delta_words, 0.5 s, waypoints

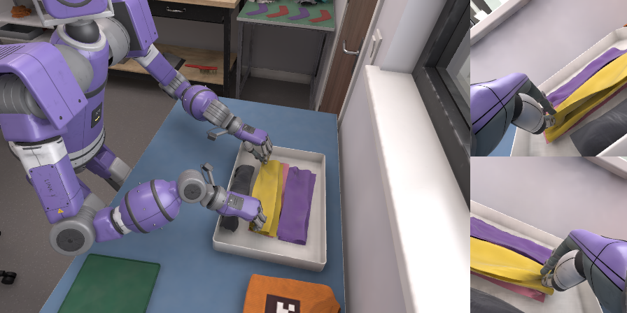R 79 711 487, 36 92 11, 90 -32 -29, 0, tips 13 40 125, 21 54 126, 4 54 126, -13 53 122. L 115 711 728, 37 92 -13, -87 40 30, 0, tips 15 -46 122, 22 -57 127, 4 -48 123, -12 -52 121. Base. Camera 762, 2 69 72, 100 -3 0

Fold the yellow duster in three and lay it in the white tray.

R left 4 up 1 tipleft 1 open 12t503493499i499508499m500506499r500507500 L left 3 up 2 away 2 tipaway 1 tipleft 2 open 12t499514502i499497498m500488502r500491500 B500500500
